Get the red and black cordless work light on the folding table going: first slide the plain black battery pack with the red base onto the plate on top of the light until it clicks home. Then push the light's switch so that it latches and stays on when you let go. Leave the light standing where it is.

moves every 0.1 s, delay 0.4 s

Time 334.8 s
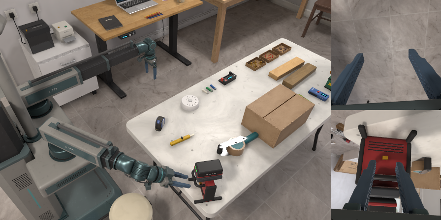C545 R527781415580558514482500598035e455744417 L478808634500600499439500579080e458744620

hold
R499498500
hold
hold
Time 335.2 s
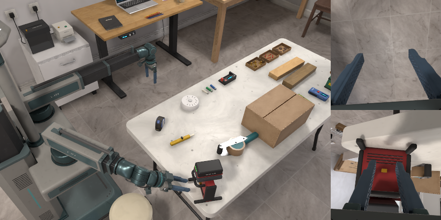C545 R527789415581556514482500598035e454753417 L478816634500600499439500579080e458753620

R506499501501500500500
R514499503
R521499504
R523498504500501500500
R520498503
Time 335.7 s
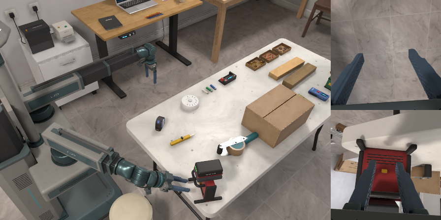C545 R528789415581556514482500598035e454753417 L478816634500600499439500579080e458753620

R514498502
R509498501
R506498501
hold
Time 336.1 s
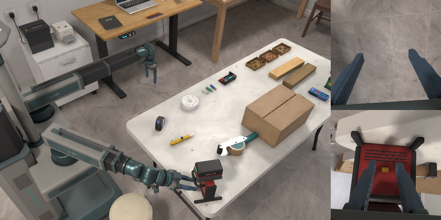C545 R537789417581556514483500599035e462753417 L478816634500600499439500579080e458753620

hold
R499498500500500500465
hold
hold
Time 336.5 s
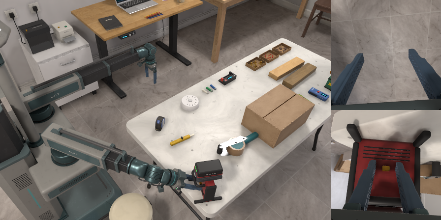C545 R541789417581556514483500599035e467753418 L478816634500600499439500579080e458753620

hold
hold
hold
hold
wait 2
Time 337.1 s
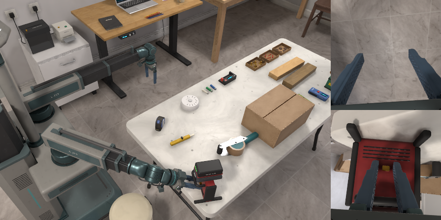C545 R541789417581556514483500599018e467753418 L478816634500600499439500579080e458753620

R499497500500500499500
R499495500500500498500
R499492500501500497500
R499491500501500496500
R499491500501500496500
R499492500
R499494500500500498500
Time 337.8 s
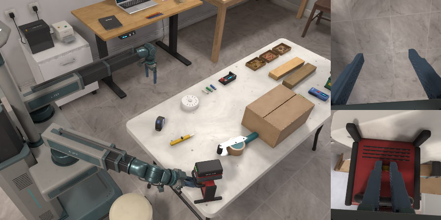C545 R541788417582556514483500599013e467753418 L478816634500600499439500579080e458753620

hold
hold
R499496500500500499517
hold
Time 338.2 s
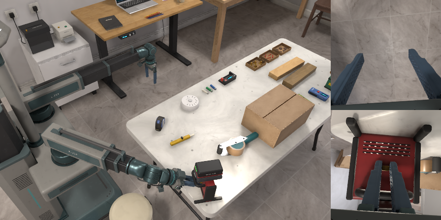C545 R541786417584552515483500599013e466753418 L478816634500600499439500579080e458753620

hold
hold
hold
hold
R495498499500500500540
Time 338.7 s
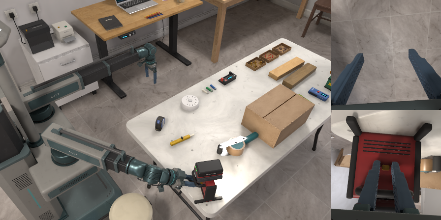C545 R541786418584552515483500599027e466753418 L478816634500600499439500579080e458753620

R487498497500499500540
R478498496500497500536
R471498495500494500500
R465499494500491500500
R460499493500488500500
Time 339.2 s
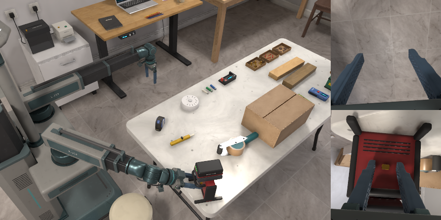C545 R541786417585551515483500599044e465753418 L478816634500600499439500579080e458753620

R462498494500486500500
R469498495500488499500
R479498496500492500500 L500499500
R490499498500496500500
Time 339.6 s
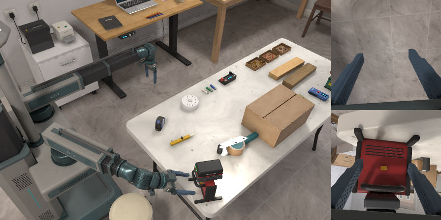C545 R529786415583551521475500597080e455753413 L478816634500600499439500579080e458753620

R498499500
hold
R499499500
hold
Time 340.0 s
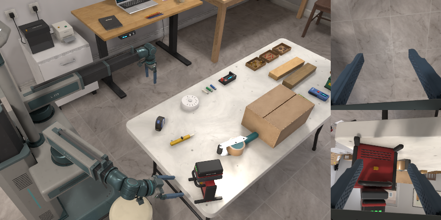C545 R516785413579551535459500591080e447753406 L478816634500600499439500579080e458753620

hold
hold
R499499499
hold
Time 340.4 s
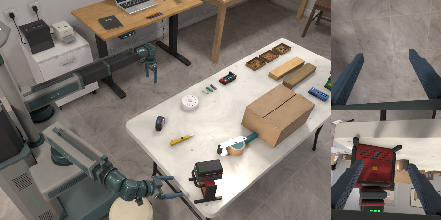C545 R515785413578551536458500591080e447753405 L478816634500600499439500579080e458753620

hold
hold
hold
hold
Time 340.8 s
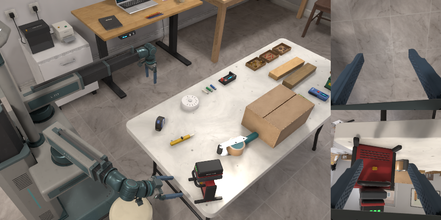C545 R515785413578551536458500591080e446753405 L478816634500600499439500579080e458753620

done
